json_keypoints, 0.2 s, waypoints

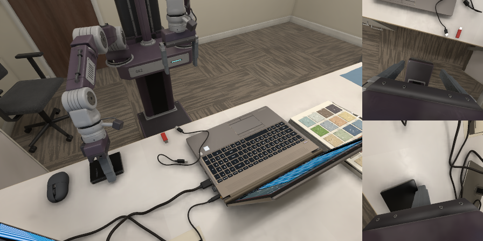R 666 -342 19, 42 -4 -91, 91 -7 42, 0. L 406 24 186, 0 0 -100, 0 -100 0, 110. Camera 1038 -205 555, -67 22 -71, 38 92 -8
{"right": {"points": [616.0, -337.5, 128.4, 656.9, -341.1, 15.2, 675.1, -342.4, 23.5]}, "left": {"points": [406.5, 23.9, 305.5, 406.3, -40.9, 185.5, 406.3, 89.1, 185.6]}}

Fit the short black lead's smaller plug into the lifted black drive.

{"right": {"points": [603.8, -330.7, 130.1, 640.5, -329.7, 15.4, 659.2, -329.1, 23.2]}, "left": {"points": [406.5, 23.9, 305.5, 406.4, -41.0, 185.5, 406.4, 89.0, 185.6]}}
